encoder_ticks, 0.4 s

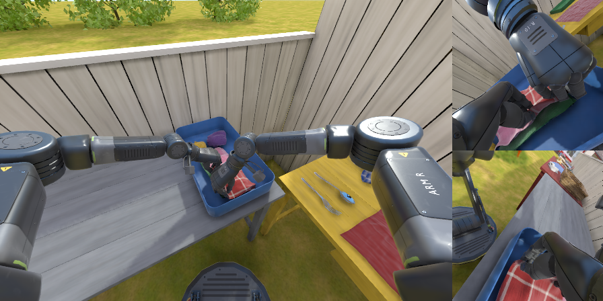R joints 92 23 -109 95 113 -51 -54, 390 2 857, 4 -11 -99, -40 91 -12, 0, tips 15 37 125, 22 51 126, 5 50 125, -13 48 122, -28 49 109. L joints 90 37 -110 95 96 -26 -13, 492 50 857, 4 -10 -99, -40 91 -10, 0, tips 17 -38 125, 22 -52 126, 3 -51 125, -13 -48 122, -28 -49 109. Torso joints 291. Base. Head 0 43. Camera 97 0 1383, 70 0 -71, 0 -100 0
3096,2308,810,3133,3336,1473,1439,0,15,37,125,22,51,126,5,50,125,-13,48,122,-28,49,109,3075,2464,793,3133,3142,1750,1895,0,17,-38,125,22,-52,126,3,-51,125,-13,-48,122,-28,-49,109,291,0,0,2048,2048,2537

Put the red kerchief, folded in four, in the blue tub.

3076,2290,796,3119,3332,1505,1431,0,20,76,105,19,31,116,5,40,120,-12,46,122,-27,49,109,3068,2466,769,3125,3147,1760,1877,0,20,-77,105,18,-29,115,5,-41,120,-13,-48,122,-28,-49,109,290,0,0,2048,2048,2537
